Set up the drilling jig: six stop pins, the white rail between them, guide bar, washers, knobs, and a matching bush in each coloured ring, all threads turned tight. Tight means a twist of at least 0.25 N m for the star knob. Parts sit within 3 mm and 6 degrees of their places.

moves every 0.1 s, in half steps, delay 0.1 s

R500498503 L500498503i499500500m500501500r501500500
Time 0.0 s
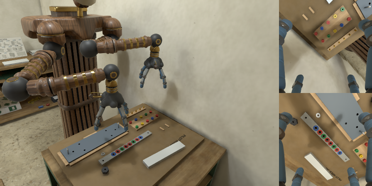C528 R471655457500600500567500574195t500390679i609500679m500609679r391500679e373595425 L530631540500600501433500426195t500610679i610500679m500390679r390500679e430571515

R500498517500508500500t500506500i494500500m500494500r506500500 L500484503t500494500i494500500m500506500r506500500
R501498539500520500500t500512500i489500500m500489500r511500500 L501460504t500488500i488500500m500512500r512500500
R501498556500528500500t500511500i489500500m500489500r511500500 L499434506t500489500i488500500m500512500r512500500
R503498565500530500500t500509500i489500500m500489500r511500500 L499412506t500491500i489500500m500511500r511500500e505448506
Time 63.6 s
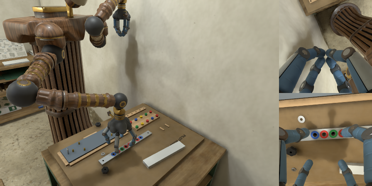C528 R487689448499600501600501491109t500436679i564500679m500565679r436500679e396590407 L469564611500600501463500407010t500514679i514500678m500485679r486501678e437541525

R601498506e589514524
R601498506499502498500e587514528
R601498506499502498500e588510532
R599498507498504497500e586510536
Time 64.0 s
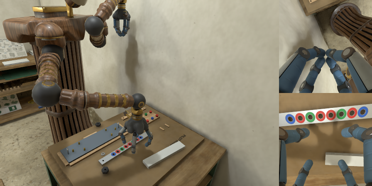C528 R510689448499600501599501488109t500436679i564500679m500565679r436500679e417592413 L469565611500600501463500407010t500514679i514500678m500485679r486501678e437541525

R601496506498504497500e581512540
R601496506e583512546
R601498506499502498500e582510551
R598504505499504498500e585516559
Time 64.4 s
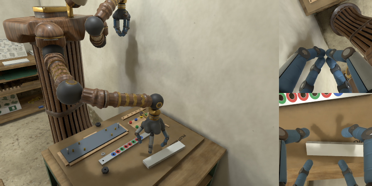C528 R531689449499600501599501486109t500436679i564500679m500565679r436500679e431594420 L469564611500600501463500407010t500514679i514500678m500485679r486501678e437540525

R589522507e578524562
R575542505498502497500e570532563
R546550501
R517546500498502497500
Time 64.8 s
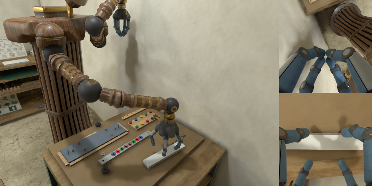C528 R549696450499600501599501484109t500436679i564500679m500565679r436500679e448599434 L469565611500600501463500407010t500514679i514500678m500485679r486501678e437541525

R502526499
hold
hold
hold
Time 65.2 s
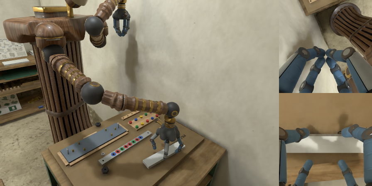C528 R550701450500600500599500483109t500436679i564500679m500565679r436500679e450603437 L469564611500600501463500407010t500514679i514500678m500485679r486501678e436541525

hold
hold
R500498503
hold
hold
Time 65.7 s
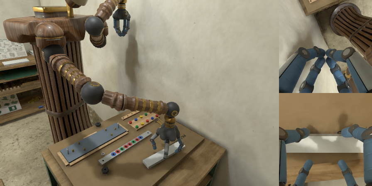C528 R551701450500600500599500483109t500436679i564500679m500565679r436500679e450603437 L469564611500600501463500407010t500514679i514500678m500485679r486501678e437541525

hold
R498506504t500505500i495500500m500495500r505500500
R499514506
R500516503t500505500i495500500m500495500r505500500
R500516503t500505500i495500500m500494500r505500500
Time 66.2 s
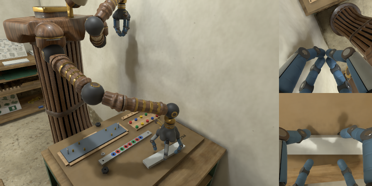C528 R551704450500600500599500483101t500440679i560500679m500561679r440500679e451605437 L469564611500600501463500407010t500514679i514500678m500485679r486501678e437541525

R498518504t500505500i495500500m500494500r505500500
R498516504t500505500i495500500m500494500r505500500
R500510503t500505500i495500500m500494500r505500500
R500506503t500505500i495500500m500494500r505500500
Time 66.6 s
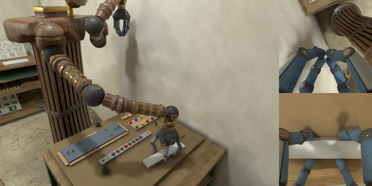C528 R551708450500600500599500483089t500446679i555500679m500555679r445500679e451607438 L469564611500600501463500407010t500514679i514500678m500485679r486501678e437541525

Rt500505500i495500500m500494500r505500500
Rt500501500i495500500m500499500r505500500
Rt500502499i498500499m500497499r502500499
Rt500507498i491501497m501489497r510500497
Rt500514496i483501494m501480494r518500494
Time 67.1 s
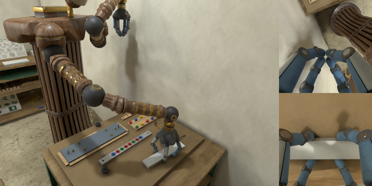C528 R551708450500600500599500483081t500450679i551499679m499551679r449500679e451607439 L469564611500600501463500407010t500514679i514500678m500485679r486501678e437541525

Rt500517495i477501493m501476492r523499493
hold
R497494502i480503494r520496494
R497478502m503479493r520495493e506488501
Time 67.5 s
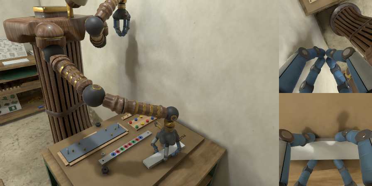C528 R551709450500600500599500483076t500452678i547498678m498548678r451503678e451607439 L469564611500600501463500407010t500514679i514500678m500485679r486501678e437541525

R492462506i482504494e496476491
R467456519499496498500m504479493r520494493e476474470
R438458533500490500500e458476456
R421462541500488500500i482505494r520493493e451478454
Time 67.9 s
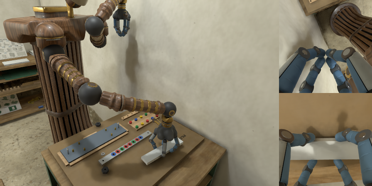C528 R546702453501600500599499486076t500452678i547498678m498547678r451502678e448603434 L469565611499600500463500407010t500514679i514500678m500485679r486501678e437541525

R411470548501490502500e449484458
R409472549501490502500e453484463
R409474549501488502500i482506494m505480493r520493493e452482465
R408476550501488502500e453488470
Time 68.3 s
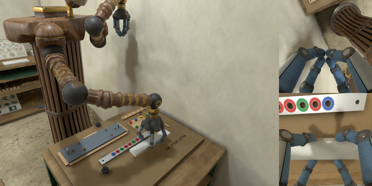C528 R524694464501600499600499495076t500452678i547498678m498547678r451502678e432596421 L469564611499600501463500407010t500514679i514500678m500485679r486501678e437541525

R408474550500488503500i482507494r520492493e456486473
R408474550501488504500e461484477
R409474549502490503500e463486480
R409474549501490502500m506480493r520491493e465488483
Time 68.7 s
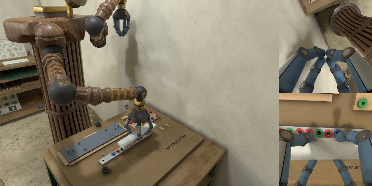C528 R506690473501600499600499503076t500452678i547498678m498547678r451502678e424593417 L469564611499600501463500407010t500514679i514500678m500485679r486501678e437541525

R409476552501488502500e465486483
R409476552501488502500e467488485
R409474549500488503500i482508494m507480493r520490493e471490487
R409474549500490503500e475490489
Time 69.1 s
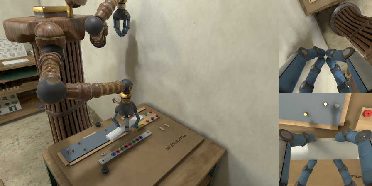C528 R483684485501600499599499513076t500452678i547498678m498547678r451502678e414589412 L469564611500600501463500407010t500514679i514500678m500485679r486501678e437540525

R415476547501490502500e480486493
R429480539501490502500
R448486528i482509494m508480493r520489493
R473492517500498503500
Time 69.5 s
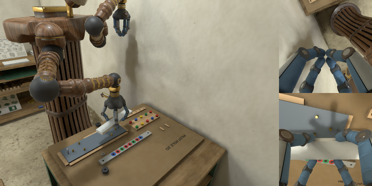C528 R469680493502600500598499519076t500452679i547498678m498547678r451502678e411586410 L469564611500600501463500407010t500514679i514500678m500485679r486501678e437541525

R493496508500498503500
Rr520488493
R500498503501500502500
hold
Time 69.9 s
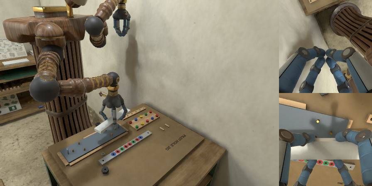C528 R467680494500600500598500520076t500452679i547498678m498547678r451501678e410586410 L469564611500600501463500407010t500514679i514500678m500485679r486501678e437541525

Ri482510494m509480493r520487493 B500500499
B499497489
B497493472
B495490456
